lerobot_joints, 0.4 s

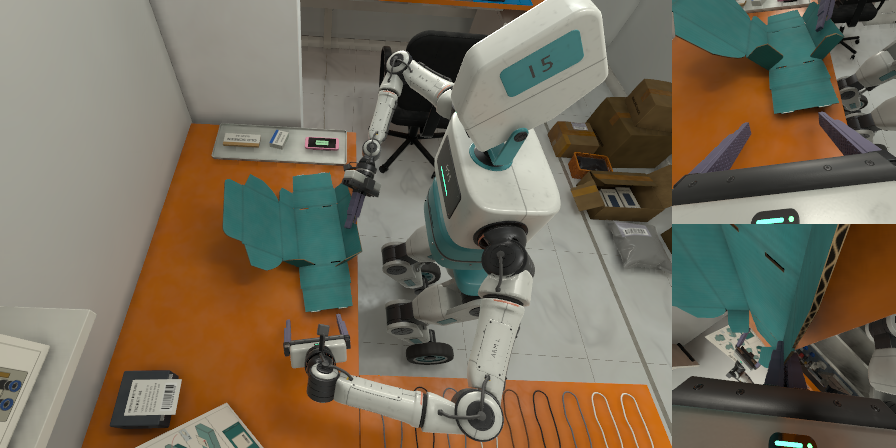R joints 78 62 -118 126 -31 1 47, 366 -34 797, 25 86 -44, -78 -9 -62, 3. L joints 51 70 -60 87 -58 69 -79, 470 286 796, 10 -70 -70, -99 -14 0, 127. Torso joints 267. Base. Camera 461 603 1793, -4 -54 -84, -100 -1 5
{"right_j1.pos": 78.4, "right_j2.pos": 61.6, "right_j3.pos": -117.8, "right_j4.pos": 126.4, "right_j5.pos": -30.6, "right_j6.pos": 0.6, "right_j7.pos": 47.5, "right_grip.pos": 2, "left_j1.pos": 51.2, "left_j2.pos": 69.6, "left_j3.pos": -60.0, "left_j4.pos": 87.2, "left_j5.pos": -57.6, "left_j6.pos": 68.7, "left_j7.pos": -78.7, "left_grip.pos": 99, "t1.pos": 267.3, "forward.pos": 0.0, "left.pos": 0.0, "turn_left.pos": 0.0}

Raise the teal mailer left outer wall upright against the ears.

{"right_j1.pos": 64.1, "right_j2.pos": 65.5, "right_j3.pos": -103.7, "right_j4.pos": 126.9, "right_j5.pos": -32.9, "right_j6.pos": 3.0, "right_j7.pos": 43.2, "right_grip.pos": 0, "left_j1.pos": 51.5, "left_j2.pos": 66.6, "left_j3.pos": -63.9, "left_j4.pos": 88.4, "left_j5.pos": -59.6, "left_j6.pos": 63.5, "left_j7.pos": -77.1, "left_grip.pos": 99, "t1.pos": 267.9, "forward.pos": 0.0, "left.pos": -0.1, "turn_left.pos": 0.0}
